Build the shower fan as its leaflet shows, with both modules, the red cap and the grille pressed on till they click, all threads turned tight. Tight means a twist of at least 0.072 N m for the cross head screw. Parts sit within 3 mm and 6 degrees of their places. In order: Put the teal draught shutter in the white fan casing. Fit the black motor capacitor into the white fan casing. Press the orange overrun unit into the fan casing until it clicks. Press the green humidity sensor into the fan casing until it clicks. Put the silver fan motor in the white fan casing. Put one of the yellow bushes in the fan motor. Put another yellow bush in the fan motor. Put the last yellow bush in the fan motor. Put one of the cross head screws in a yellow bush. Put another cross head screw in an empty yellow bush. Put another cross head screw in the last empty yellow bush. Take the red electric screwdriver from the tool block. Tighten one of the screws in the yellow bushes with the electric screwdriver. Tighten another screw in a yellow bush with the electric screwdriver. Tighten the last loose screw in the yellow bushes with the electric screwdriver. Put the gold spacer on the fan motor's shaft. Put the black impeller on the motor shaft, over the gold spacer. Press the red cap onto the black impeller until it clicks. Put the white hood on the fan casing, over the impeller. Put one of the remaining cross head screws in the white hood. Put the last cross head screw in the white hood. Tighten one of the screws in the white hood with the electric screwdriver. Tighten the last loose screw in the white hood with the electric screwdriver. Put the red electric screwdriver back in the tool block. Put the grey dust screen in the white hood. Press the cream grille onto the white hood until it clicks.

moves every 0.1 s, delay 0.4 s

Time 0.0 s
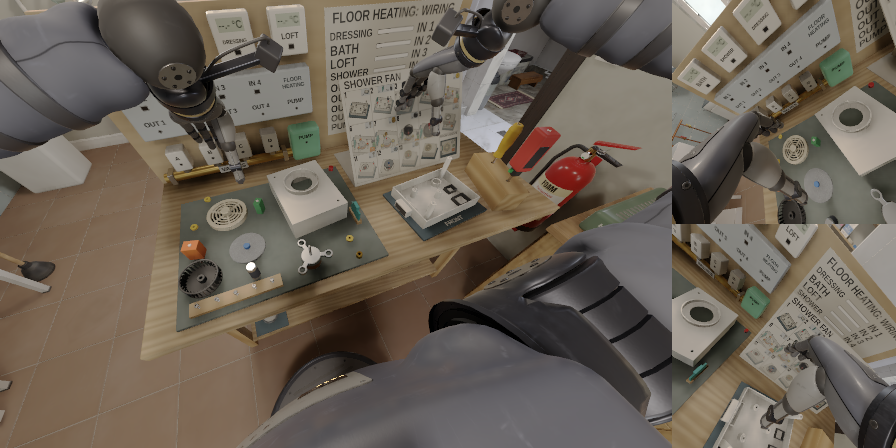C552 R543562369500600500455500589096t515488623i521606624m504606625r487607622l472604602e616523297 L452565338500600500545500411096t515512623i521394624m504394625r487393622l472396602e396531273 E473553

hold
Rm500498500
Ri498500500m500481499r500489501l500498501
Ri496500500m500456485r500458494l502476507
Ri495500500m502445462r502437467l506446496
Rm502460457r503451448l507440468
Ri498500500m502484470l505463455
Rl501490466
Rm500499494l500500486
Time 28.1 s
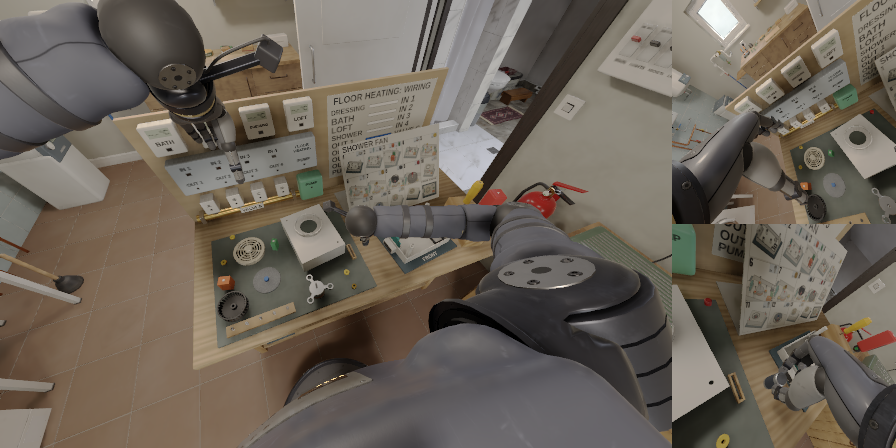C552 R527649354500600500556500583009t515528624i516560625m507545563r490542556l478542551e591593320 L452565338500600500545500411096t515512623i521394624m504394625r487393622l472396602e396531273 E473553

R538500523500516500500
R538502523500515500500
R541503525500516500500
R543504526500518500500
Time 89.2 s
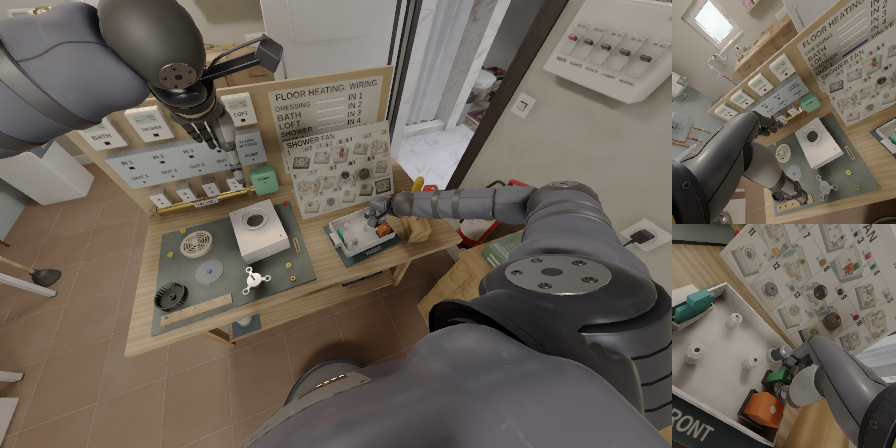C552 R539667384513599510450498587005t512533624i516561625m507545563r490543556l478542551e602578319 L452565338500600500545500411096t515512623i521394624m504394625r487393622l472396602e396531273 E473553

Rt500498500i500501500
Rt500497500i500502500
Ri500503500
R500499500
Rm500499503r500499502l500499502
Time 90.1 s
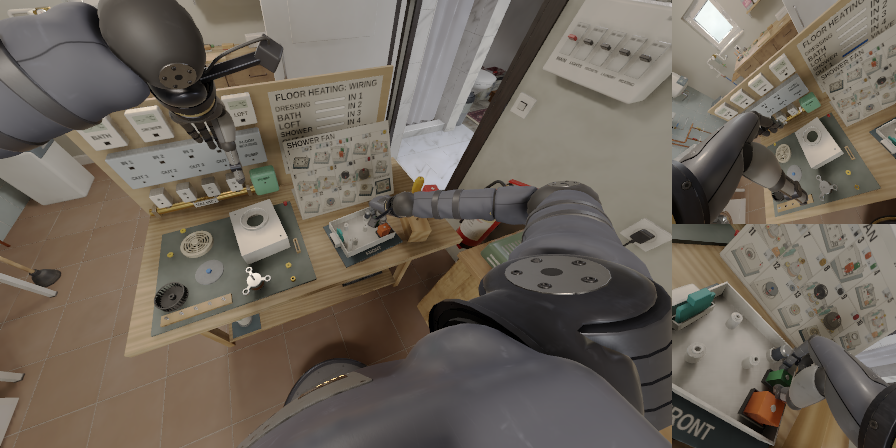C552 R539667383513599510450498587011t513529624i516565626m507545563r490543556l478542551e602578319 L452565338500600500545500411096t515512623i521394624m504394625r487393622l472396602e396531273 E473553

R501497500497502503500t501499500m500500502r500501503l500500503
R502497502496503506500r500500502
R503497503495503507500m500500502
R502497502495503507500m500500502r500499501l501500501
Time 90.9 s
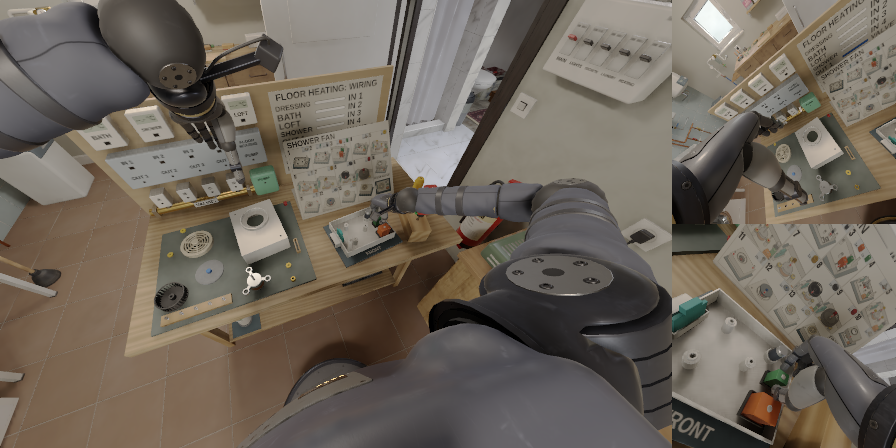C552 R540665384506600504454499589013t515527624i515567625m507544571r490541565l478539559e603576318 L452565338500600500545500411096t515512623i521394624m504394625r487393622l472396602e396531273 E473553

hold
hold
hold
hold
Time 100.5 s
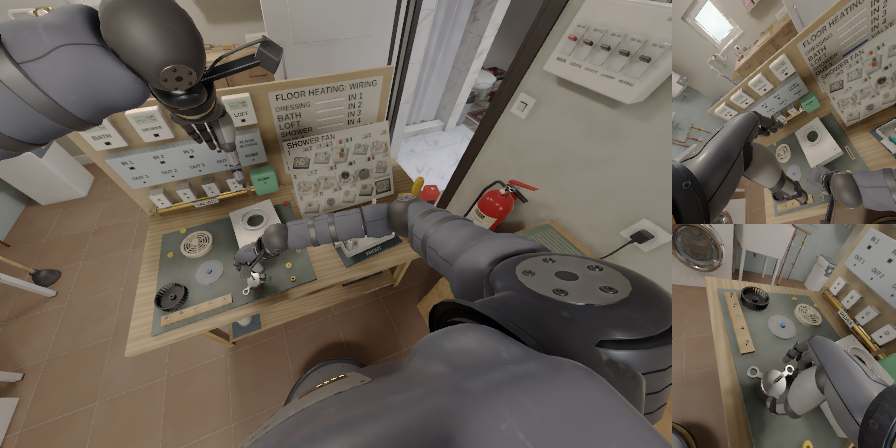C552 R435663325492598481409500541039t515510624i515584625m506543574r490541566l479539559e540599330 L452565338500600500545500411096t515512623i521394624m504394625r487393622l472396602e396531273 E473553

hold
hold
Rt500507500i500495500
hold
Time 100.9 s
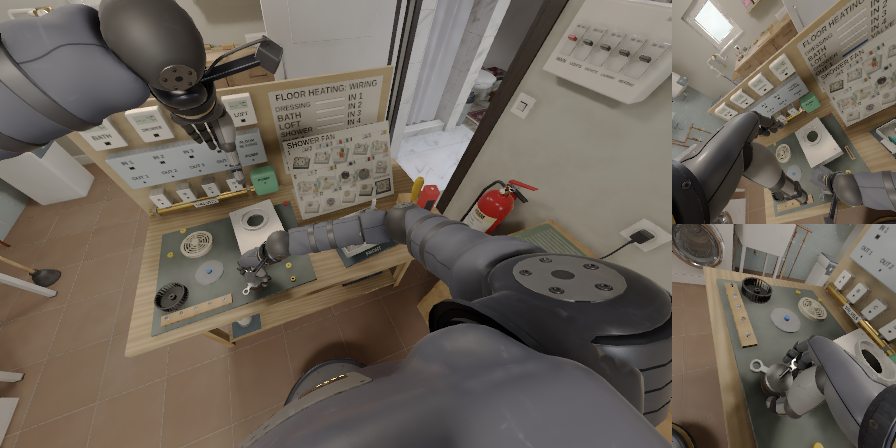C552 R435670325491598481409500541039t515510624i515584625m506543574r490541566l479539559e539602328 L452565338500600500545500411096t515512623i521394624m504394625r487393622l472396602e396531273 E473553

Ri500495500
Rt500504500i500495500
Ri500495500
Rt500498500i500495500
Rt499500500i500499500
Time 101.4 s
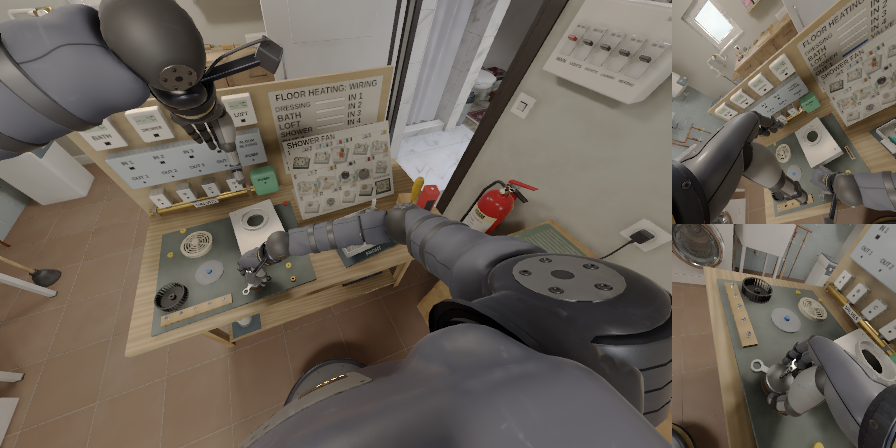C552 R435670325491598481409500541031t515515624i515580625m506543574r490541566l479539559e539602328 L452565338500600500545500411096t515512623i521394624m504394625r487393622l472396602e396531273 E473553

Rt500507499i500493499m500500499r500500499l500500499
Rt501514498i501487497m500500497r500500497l500500497
Rt501518497i501483496l501500497
Rm500500497r500500497
Rt501518497i502483497m500500497r500500497l501501498
Rm500500497l501500498
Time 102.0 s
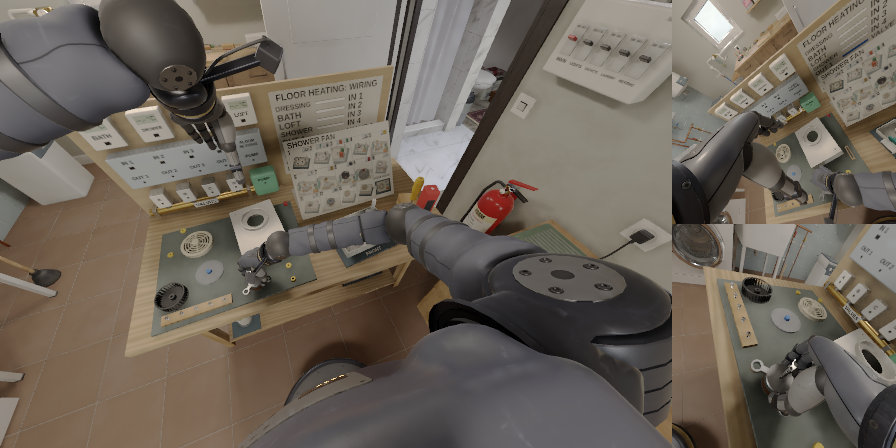C552 R435670325491598481409500541028t515517624i515575625m506543574r490541565l479539559e539602328 L452565338500600500545500411096t515512623i521394624m504394625r487393622l472396602e396531273 E473553

Rm500500497r500500497l500500498
Rm500500497l500500498
R503495502m500500497r500501497l500500498e502495505
R507486504
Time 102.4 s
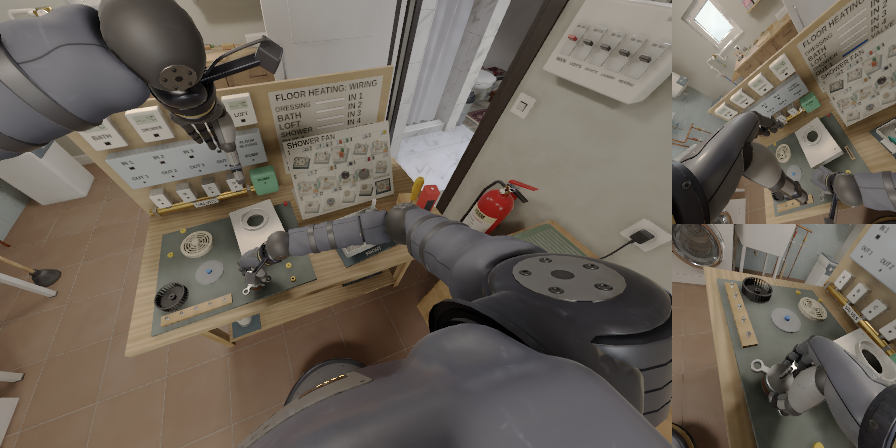C552 R435670325492598481409500541026t515517624i515574625m506543569r490540561l479540555e539602328 L452565338500600500545500411096t515512623i521394624m504394625r487393622l472396602e396531273 E473553

R516481510500499500500m500501497r500501498l500501498
R529483517500496500500 L501499500
R539486523500494500500
R544488526500494500500r499501499l500501499
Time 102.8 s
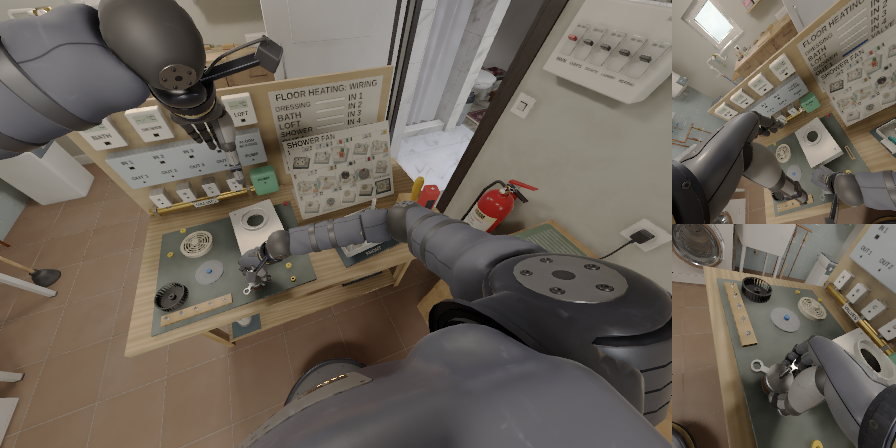C552 R436668326492598481409500541026t515518624i515574625m506544566r490541558l479539553e540601329 L452565338500600500545500411096t515512623i521394624m504394625r487393622l472396602e396531273 E473553

R546489527500494500500e539474509
R546489527500494500500e537474507
R545488527500495500500e536476503
R546488526499495500500
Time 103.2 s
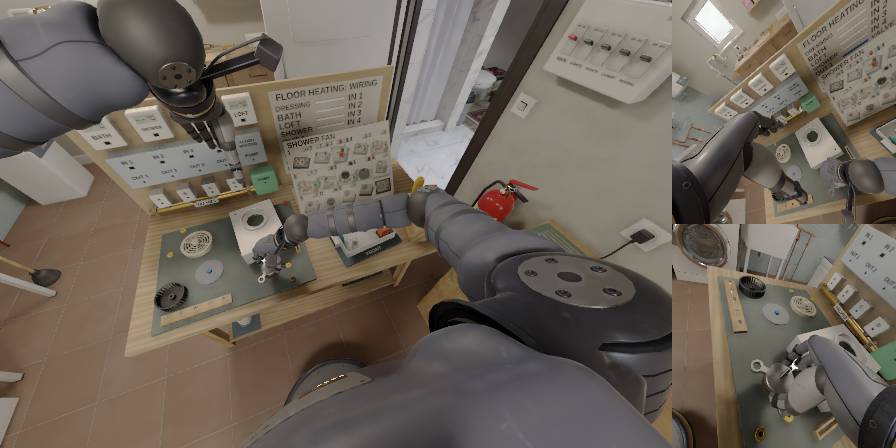C552 R449662333493598481406500535027t515518624i515574625m506545563r490541557l479540551e551594333 L452565338500600500545500411096t515512623i521394624m504394625r487393622l472396602e396531273 E473553

R546488526499494500500
R546489527500494500500
R545489527500494500500
R545489526499493499500
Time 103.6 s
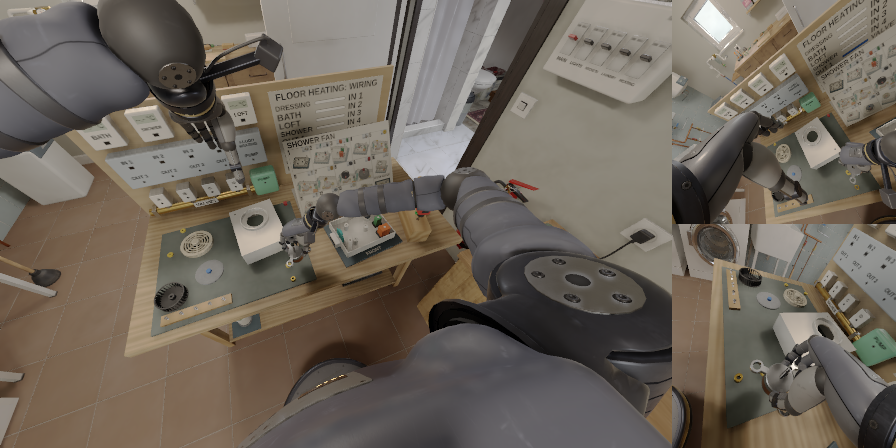C552 R469657345494598481404500528027t515518624i515574625m506545563r490542556l478541551e567584336 L452565338500600500545500411096t515512623i521394624m504394625r487393622l472396602e396531273 E473553

R545490525499493499500
R545492526500495500500
R545495526500496500500e514495494
R543497525500495500500e510494496
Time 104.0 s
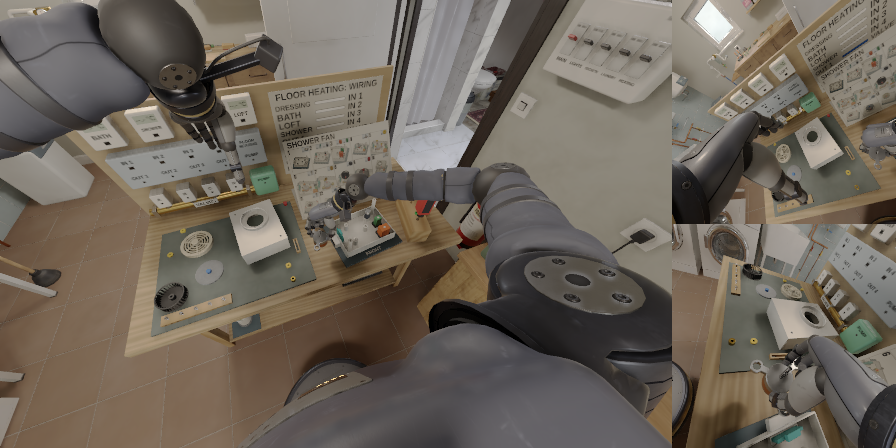C552 R489653357496598480402500519027t515518624i515574625m506545563r490542556l478541551e581579333 L452565338500600500545500411096t515512623i521394624m504394625r487393622l472396602e396531273 E473553

R535499521500495500500
R525501515500496500500
R514502508
R505501503
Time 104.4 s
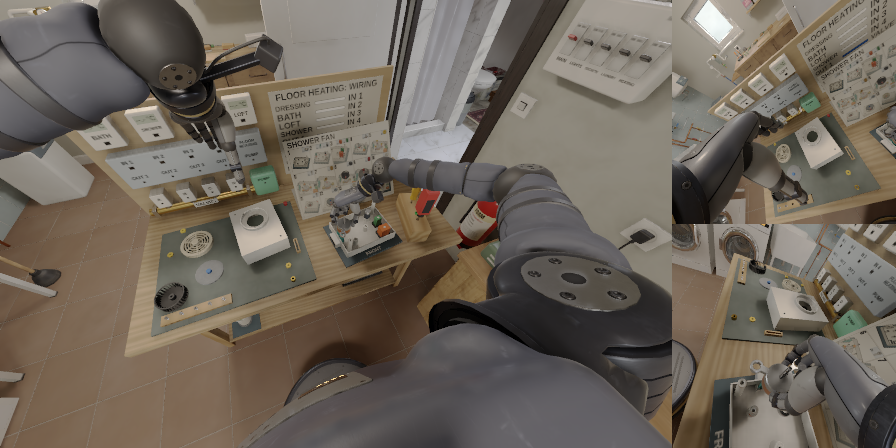C552 R509650368497598479401500511027t515518624i515574625m506545563r490542556l478541551e589577329 L452565338500600500545500411096t515512623i521394624m504394625r487393622l472396602e396531273 E473553

hold
hold
hold
hold
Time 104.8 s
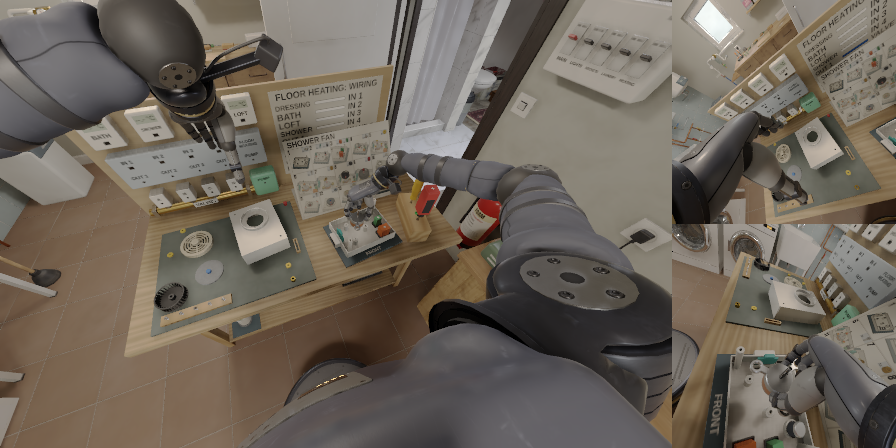C552 R518651373498598479400499507027t515518624i515574625m506545563r490542556l478541551e590576328 L452565338500600500545500411096t515512623i521394624m504394625r487393622l472396602e396531273 E473553

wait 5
R500509499499500499500
R499519499498500499500
R499526500
R500527501
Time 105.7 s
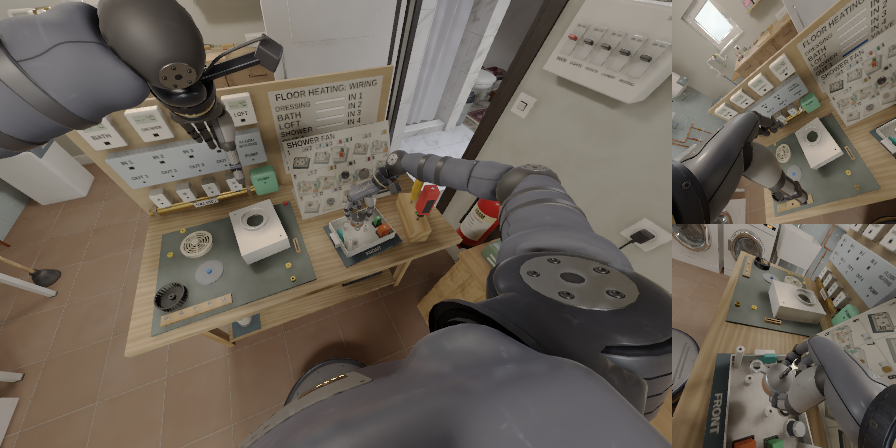C552 R518651373498598479400500507027t515518624i515574625m506545563r490542556l478541551e590576328 L452565338500600500545500411096t515512623i521394624m504394625r487393622l472396602e396531273 E473553

R501522500
R500514499
R500508499
R500507499
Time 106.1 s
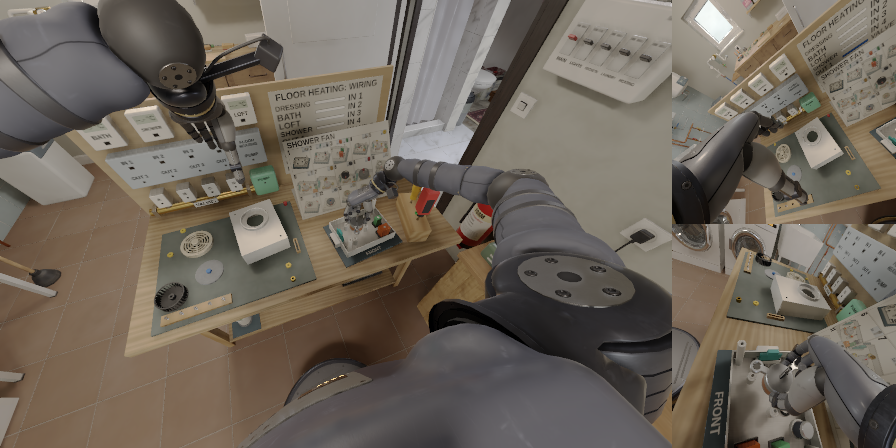C552 R518658373499597477400501507027t515518624i515574625m506545563r490542556l478541551e587580329 L452565338500600500545500411096t515512623i521394624m504394625r487393622l472396602e396531273 E473553

R500505500
R499503500
hold
R500500500
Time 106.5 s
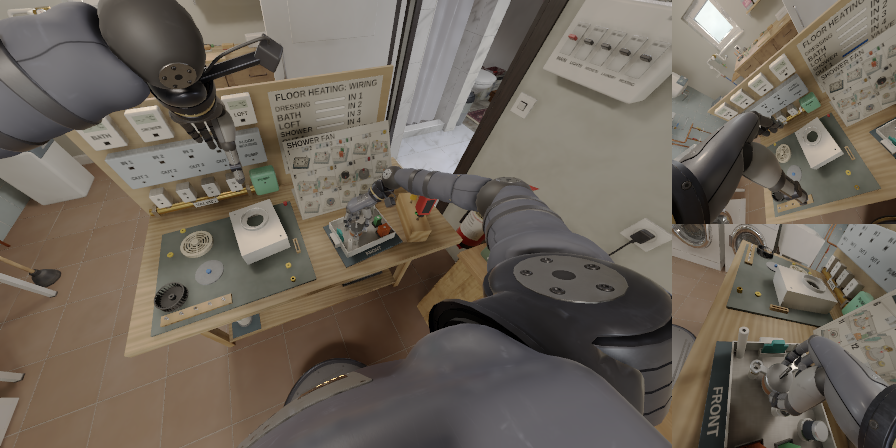C552 R518666373499597477400501507027t515518624i515574625m506545563r490542556l478541551e584585329 L452565338500600500545500411096t515512623i521394624m504394625r487393622l472396602e396531273 E473553

hold
hold
R500501500t501509499i501491499
Rt500501500i500500501
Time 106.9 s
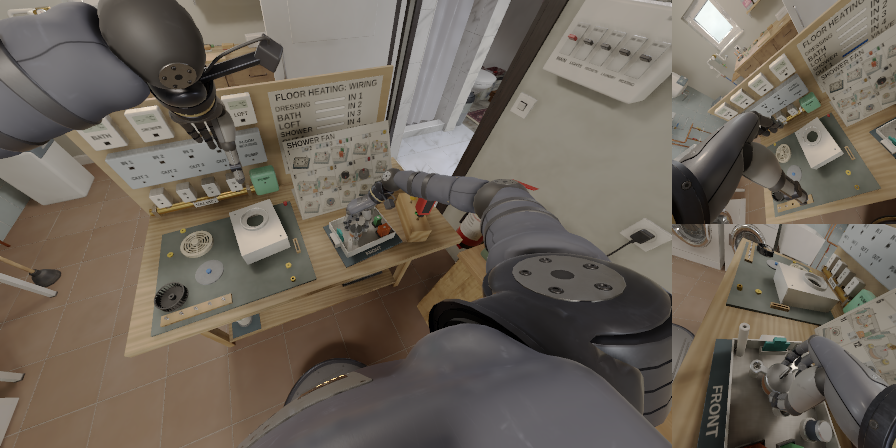C552 R518668373499597478400501507027t515518624i515574625m506545563r490542556l478541551e583586329 L452565338500600500545500411096t515512623i521394624m504394625r487393622l472396602e396531273 E473553

Rt500499500i500501500
Rt500497500i500502500
Rt500496500i500503499
Rt500494500i500507500m500499503r500499502l500499501
Ri500505500m500500506r501497503l501498505
Rt500496500m500499507r500499506
Rm500500506r500500504
Rt500501500m500500505r500499503l500500502
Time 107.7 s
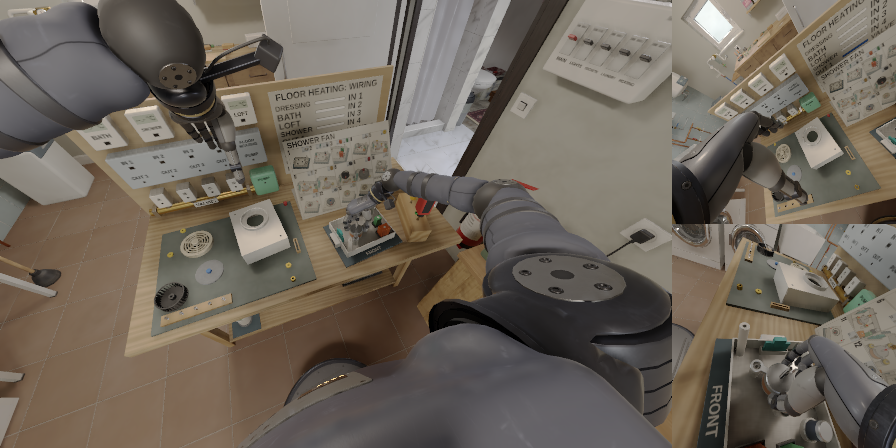C552 R518668373499597477400501507031t515514624i515577626m506545563r490542556l478541551e583586329 L452565338500600500545500411096t515512623i521394624m504394625r487393622l472396602e396531273 E473553

R500493499r500500502l500500502
R500482499t500502500m500500502r500500502e508487502
R503469500500501500500r500500502l500500502
R507459500r500500502
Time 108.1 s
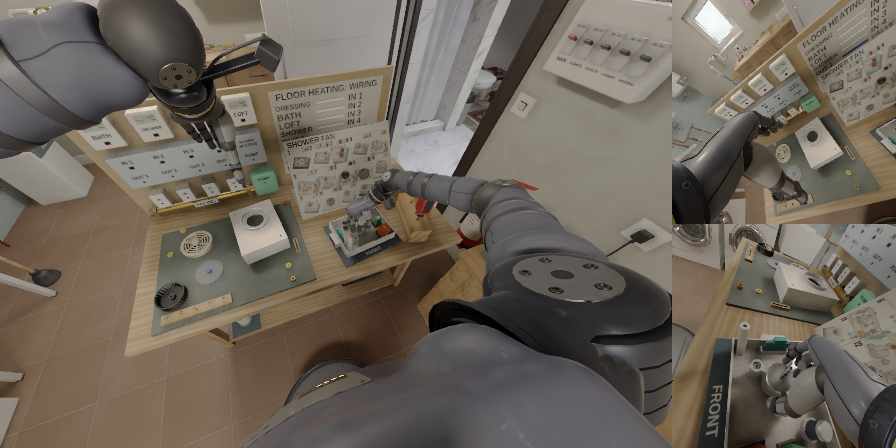C552 R518668374499597478400501507038t515509624i515582626m506543571r490540562l479539556e583586329 L452565338500600500545500411096t515512623i521394624m504394625r487393622l472396602e396531273 E473553

R508461499501505499500r500500502l500500502
R506472499502512499500
R506476498502517498500
R509469498503519498500
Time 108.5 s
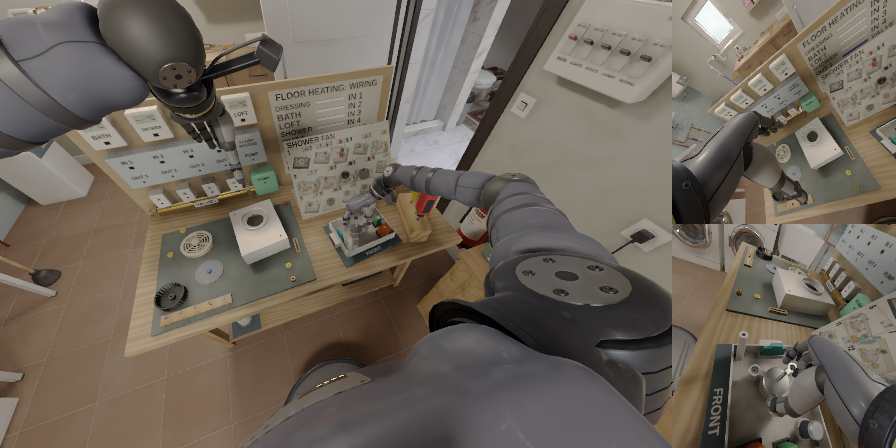C552 R519661373499597478400501507037t515511624i515582626m506544574r490540564l478539558e587581329 L452565338500600500545500411096t515512623i521394624m504394625r487393622l472396602e396531273 E473553

R512461498503519498500
R513459498503518498500
R513458498503518498500
R513459498502519498500
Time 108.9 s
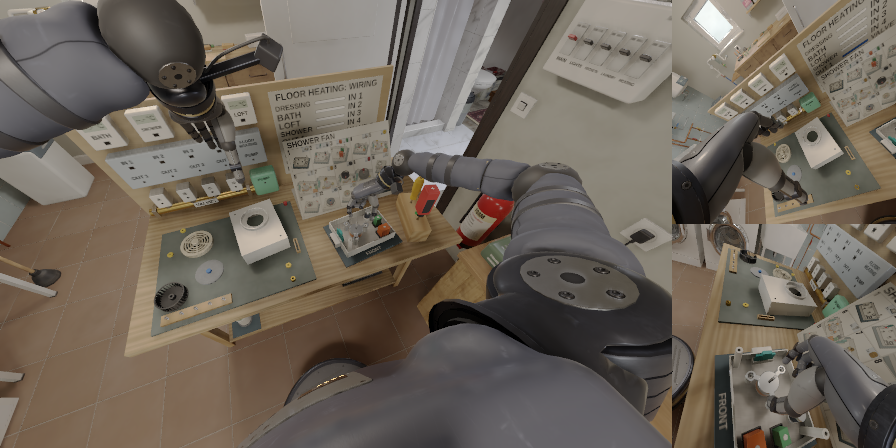C552 R521647373498598480403502523037t515511624i515582626m506544574r490540566l478539560e597572325 L452565338500600500545500411096t515512623i521394624m504394625r487393622l472396602e396531273 E473553

R513459498502519498500
R512459498503518498500
R512458498503518498500
R512459498502519497500
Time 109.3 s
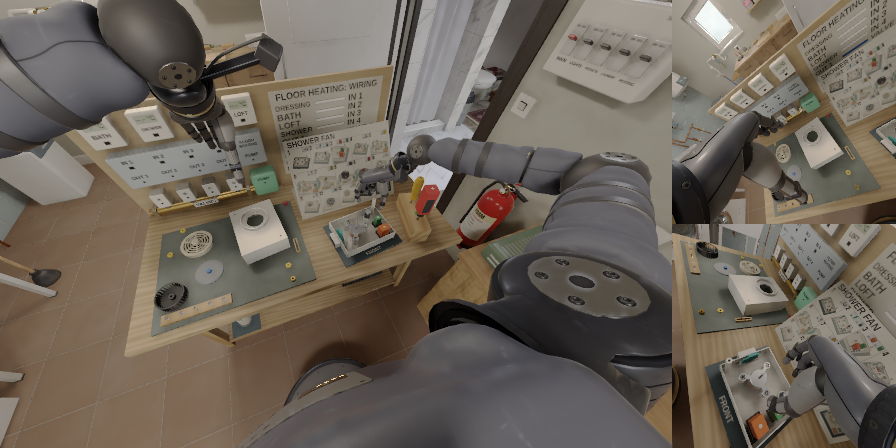C552 R527630373496599487413503549037t515511624i515582626m506544574r490540566l478539560e608562318 L452565338500600500545500411096t515512623i521394624m504394625r487393622l472396602e396531273 E473553

R512459498502519497500
R512459499503518498500
R512460499503518498500
R512462498502517498500
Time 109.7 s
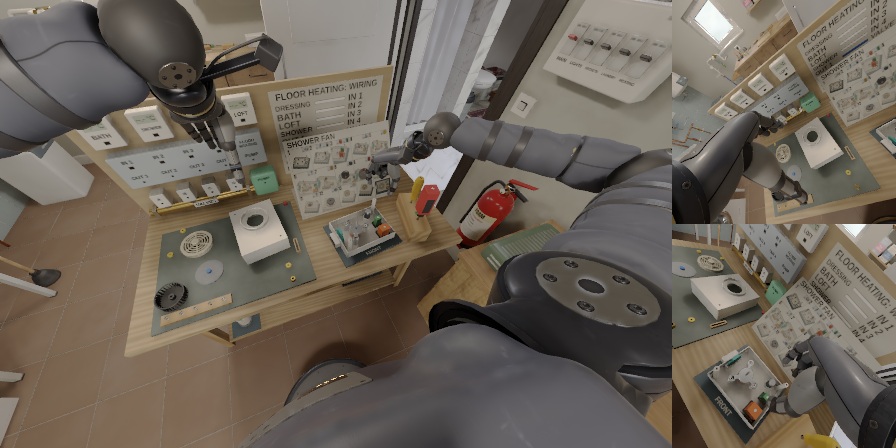C552 R532612372496600492430503571037t515511624i515582626m506544574r490540566l478539560e614556310 L452565338500600500545500411096t515512623i521394624m504394625r487393622l472396602e396531273 E473553

R509468498502514498500
R507476499501511498500
R504485500501507499500
R501494500
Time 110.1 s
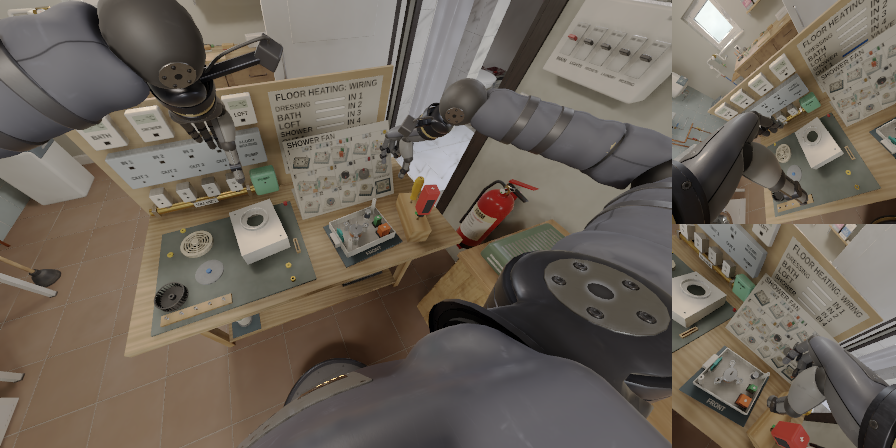C552 R538594372498600497452501588037t515511624i515582626m506544574r490540566l478539560e617553306 L452565338500600500545500411096t515512623i521394624m504394625r487393622l472396602e396531273 E473553

hold
hold
hold
hold
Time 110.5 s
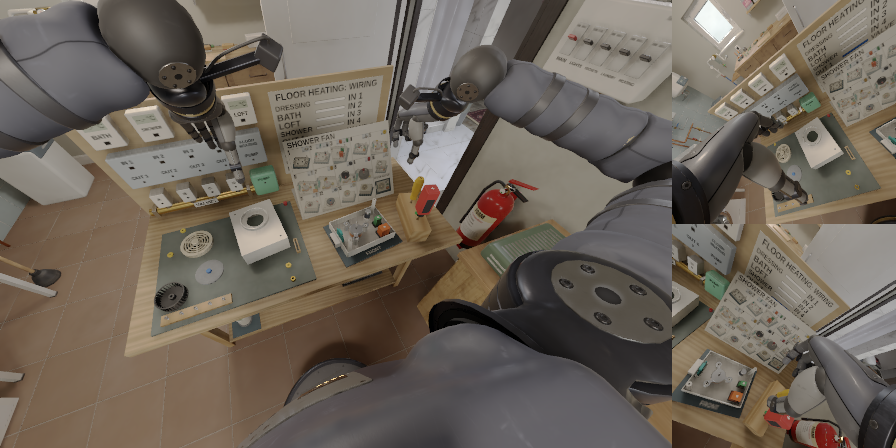C552 R541583371500600500468500595037t515511624i515582626m506544574r490540566l478539560e617552307 L452565338500600500545500411096t515512623i521394624m504394625r487393622l472396602e396531273 E473553

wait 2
R500500499 B500500497
B500500488
B500500476
L502500500 B500500464
R503500500 B500500453
B500500443
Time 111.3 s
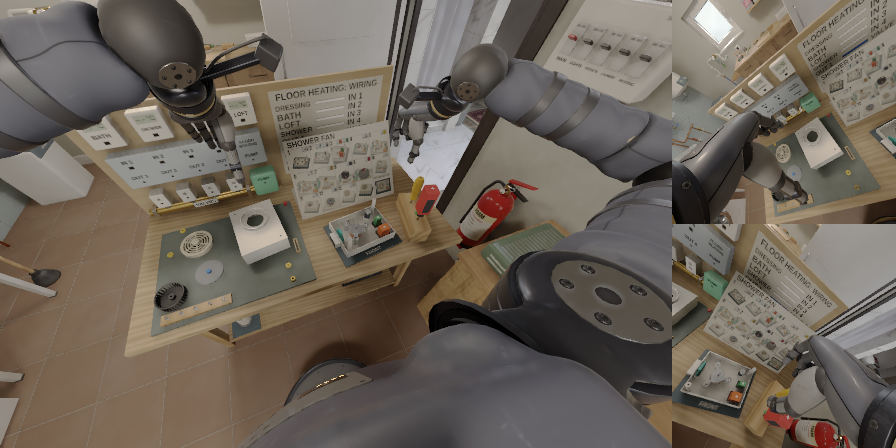C552 R541583371500600500468500595037t515511624i515582626m506544574r490540566l478539560e617552306 L452565338500600500545500411096t515512623i521394624m504394625r487393622l472396602e396531273 E473553

B500500435
L501499500 B500500430
B500500426
R501500499 B500500423
